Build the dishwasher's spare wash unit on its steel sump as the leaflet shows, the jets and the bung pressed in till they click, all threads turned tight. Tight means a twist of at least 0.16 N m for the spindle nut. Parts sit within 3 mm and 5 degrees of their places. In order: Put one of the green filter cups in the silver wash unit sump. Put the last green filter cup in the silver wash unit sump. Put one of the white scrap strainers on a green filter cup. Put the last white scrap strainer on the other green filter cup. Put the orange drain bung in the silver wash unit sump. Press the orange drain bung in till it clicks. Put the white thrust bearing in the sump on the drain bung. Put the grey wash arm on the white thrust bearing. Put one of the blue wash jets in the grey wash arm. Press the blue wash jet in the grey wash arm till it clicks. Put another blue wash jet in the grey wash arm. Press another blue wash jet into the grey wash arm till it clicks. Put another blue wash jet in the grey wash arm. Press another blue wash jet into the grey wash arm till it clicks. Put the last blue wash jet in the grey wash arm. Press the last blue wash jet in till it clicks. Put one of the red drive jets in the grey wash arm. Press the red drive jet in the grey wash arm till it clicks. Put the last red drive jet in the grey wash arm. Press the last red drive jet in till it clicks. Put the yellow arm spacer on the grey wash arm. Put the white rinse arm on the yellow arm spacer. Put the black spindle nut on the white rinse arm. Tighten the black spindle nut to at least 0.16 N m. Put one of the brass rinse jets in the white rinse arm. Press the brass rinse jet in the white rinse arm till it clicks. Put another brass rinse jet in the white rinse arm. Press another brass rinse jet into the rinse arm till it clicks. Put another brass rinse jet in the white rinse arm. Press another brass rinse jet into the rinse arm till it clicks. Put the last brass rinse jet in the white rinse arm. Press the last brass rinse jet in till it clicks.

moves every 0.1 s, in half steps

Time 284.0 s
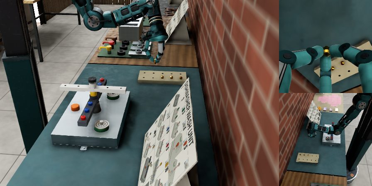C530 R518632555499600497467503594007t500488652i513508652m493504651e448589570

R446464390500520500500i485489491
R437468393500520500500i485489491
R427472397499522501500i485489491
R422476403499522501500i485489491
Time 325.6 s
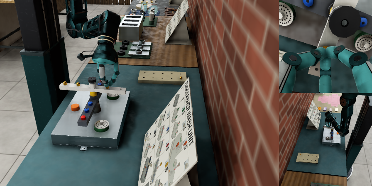C530 R466635503501600499529501596000t500493652i507504653m493504653e430598567

R501510503t500501499i496498497m504498497
R499496502t500492500i505503499m495503499
R502482501t500486500i510506500m489506500
R507466498499496502500t500487500i511506500m489506500
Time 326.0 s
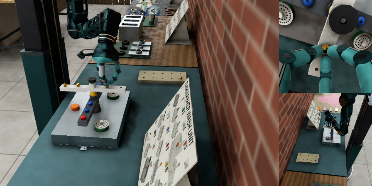C530 R467632503500600500528500596014t500483652i513507652m487507652e430598567

R516460497499492502500
R544466496499480502500
R578476496499466502500
R607490504499454502500
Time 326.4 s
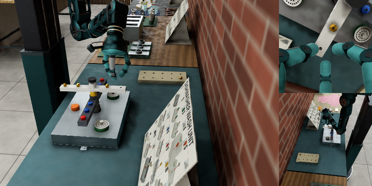C530 R478626502498600499511501599026t500479652i518511652m482510652e436598560

R622502514499448502500
R629512527499446502500
R626518538499446502500
R622522552499448502500
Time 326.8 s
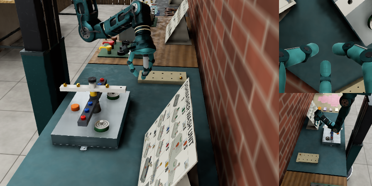C530 R504628508496600498472501596026t500479652i519511652m482511652e446597555

R617524560500450500500
R611528569500450500500
R607530576501452498500
R599532586501454498500
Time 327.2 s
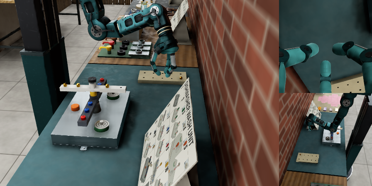C530 R527633522496600496441501581026t500479652i519511652m482511652e456595555

R592534594501456498500
R583536602501458498500
R573536605503458499500
R563538609503458497500
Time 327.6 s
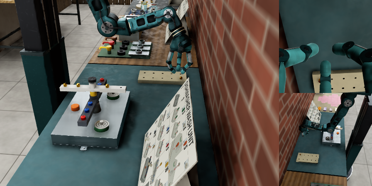C530 R542639541497600495421501562026t500479652i519511652m482511652e465593559

R555540613503460497500
R545542618503462497500
R538544622505462498500
R527546620505464498500
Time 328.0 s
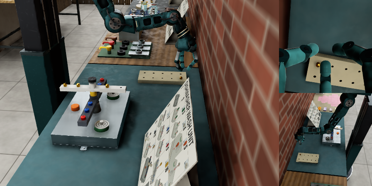C530 R553648569499600497406500534026t500479652i519511652m482511652e471590565

R517548614504466499500
R507544600504472499500
R500538583504478499500
R496530560504484499500
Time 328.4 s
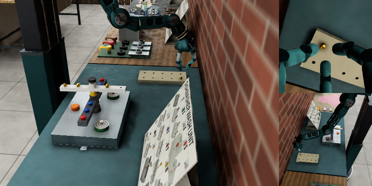C530 R555656588500600498401500515026t500479652i519511652m482511652e475588572

R497522539504488499500
R498514518
hold
R500502500
hold
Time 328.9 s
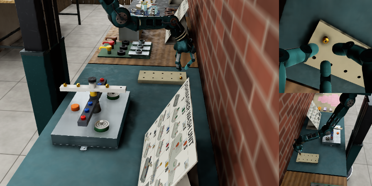C530 R554658592500600500401500511026t500479652i519511652m482511652e476587574

R500506500
R499522502
R499538502
R499552502
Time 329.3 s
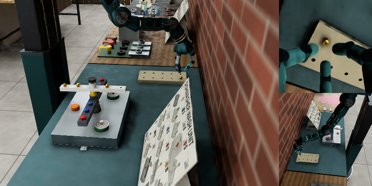C530 R554662592500600500401500512026t500479652i519511652m482511652e477586574

R500558500
R500548500
R500532500
R500516500
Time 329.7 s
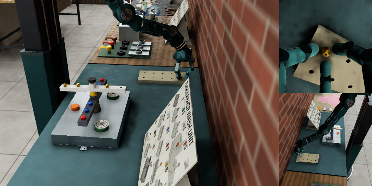C530 R554672592500600500401500512026t500479652i519511652m482511652e482583576

hold
hold
Rt500502500i498499500m502499500
Rt500504500i496498500m503498500
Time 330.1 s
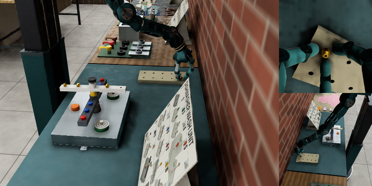C530 R554672592500600500401500512024t500480652i518510652m482510652e482583576

hold
Rt500504500i496498500m504498500
Rt500504500i496498500m504498500
Rt500504500i496498500m504498500
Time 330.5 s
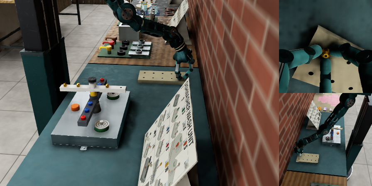C530 R554672592500600500401500512014t500485652i513508652m487508652e482583576

Rt500504500i496498500m504498500
Rt500502500i498499500m504498500
Ri497498498m503498498
Rt500506497i491495495m509495495
Rt500511494i485492491m513492491
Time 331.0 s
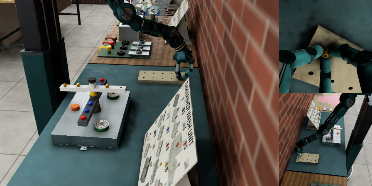C530 R554672592500600500401500512011t500486653i512507653m488507652e482583576

Rt500508496i489493494m510494494
R500500500
R500488500
R501474498
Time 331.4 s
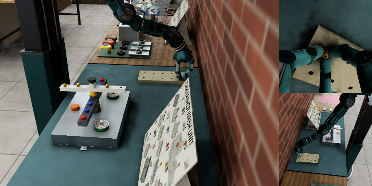C530 R554671592500600500401500512009t500487652i511507652m489506652e481584576

R506462494500502500500
R512456485498504499500
R513446464498510499500
R511440440498514499500
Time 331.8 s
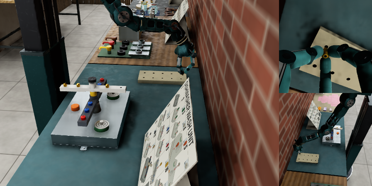C530 R556663590500600499401500514009t500487652i511507652m489506652e478586573

R502440416498520499500
R493444400500522500500t500509496i488492493m511494494
R482452390500524500500t500510495i486492492m513493493
R472458386500524500500t500512494i485491491m514492492
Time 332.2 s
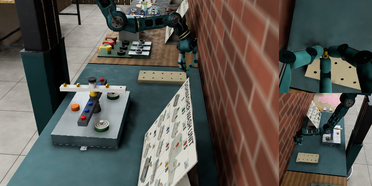C530 R555649569501600499405501530009t500487652i511506652m489506652e472590566

R464464387499524502500
R458466390499524502500i485491491
R449470393499526502500
R439472396499526502500
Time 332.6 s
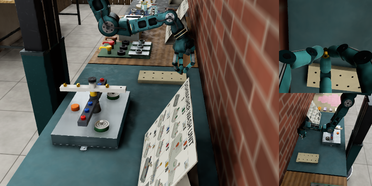C530 R546642546500600500411500547009t500487652i511506652m489506652e465593559

R432474399500526500500
R426476404500526500500
R419478410499526502500
R416478415499526502500
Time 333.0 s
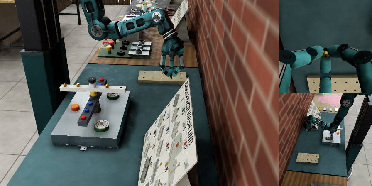C530 R530636526500600500422500562009t500487652i511506652m489506652e455596555

R409480421499528502500
R401480427499528502500
R396482435499528502500
R392482445500530500500
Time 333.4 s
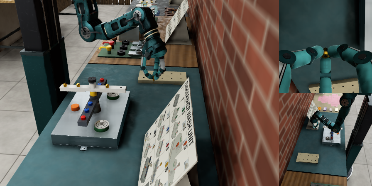C530 R513632512500600501434500575009t500487652i511506652m489506652e445597555

R391484453499530502500
R394488463499528502500
R408494474499524502500
R421498483497522501500
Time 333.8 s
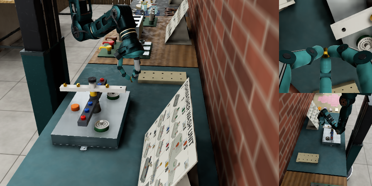C530 R491628503501600501451500587009t500487652i511506652m489506652e437598560

R444506491497516501500
R463512495499510502500t500508496i490493494m509495495
R484510498i490493494
Ri490493494
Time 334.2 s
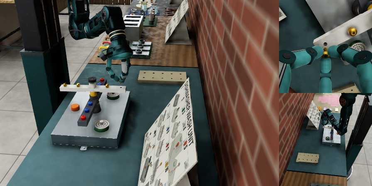C530 R480629501500600500460500592009t500487652i511506652m489506652e433598563

Ri490493494
hold
R500504500
R498514499
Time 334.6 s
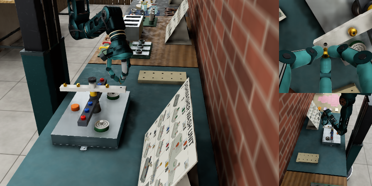C530 R480630501500600500460500592009t500487652i511506652m489506652e433598563

R499526497
R501526498i490493494
R500520500i490493494
R500516500i490493494
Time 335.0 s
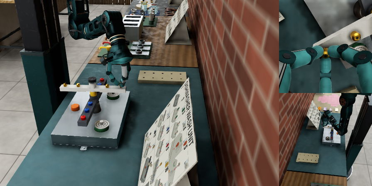C530 R480634501500600500460500592009t500487652i511506652m489506652e432598564

R500516500i490493494
Ri490493494
Ri490493494
Ri490493494
Ri490493494
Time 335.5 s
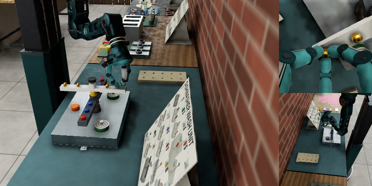C530 R480636501500600500460500592009t500487652i511506652m489506652e432598565

Rt500506497i493495496m507496496
Rt500502499i497498499m502498499
R500500500t500499500i501500500m499500500
Rt500499500m499501500
R500500500t500498500i501501500m499501500
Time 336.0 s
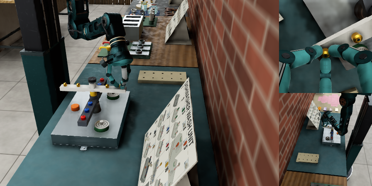C530 R480636501500600500460500592012t500486652i512507653m488507652e432598565

R500496500t500498500i502501500m498501500
R500490500t500497500i503501500m498501500
R500486500t500498500m498501500
R501486503m498501500
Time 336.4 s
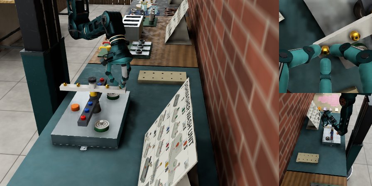C530 R480634501500600500460500592018t500482652i515509652m486508652e432598564

R501492503t500499500i501501500m498501500
hold
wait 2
Rt500502500i497499500m502499500
Rt500505500i496497500m504498500
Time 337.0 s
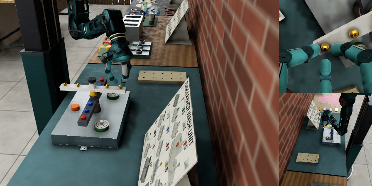C530 R480632501500600500460500592020t500482652i516509653m484509652e433598564

hold
Rt500505500i495497500m504498500
Rt500505500i495497500m504498500
Ri495497500m504498500
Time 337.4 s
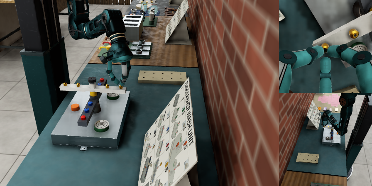C530 R480632501500600500460500592008t500488652i510506653m489507652e433598564

Rt500505500i495497500m504498500
Rt500505500i495497500m504498500
Rt500505500m504497500
R500510500t500502500i497499499
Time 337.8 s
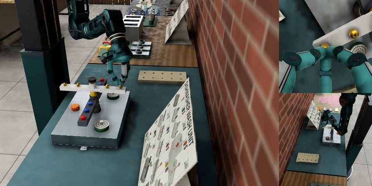C530 R480632501500600500460500592000t500492653i507504654m492505653e433598564

R500520500t500505498i492496496m506497497
R500526500t500506497m506496496
R500526500t500510495i486492492m511494493
R500530500t500508496i489494494m508495495
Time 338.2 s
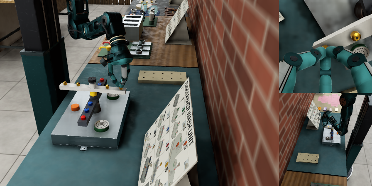C530 R480635501500600499460501592000t500493653i507504654m493504653e432598565

R499534502
R501534503
hold
hold
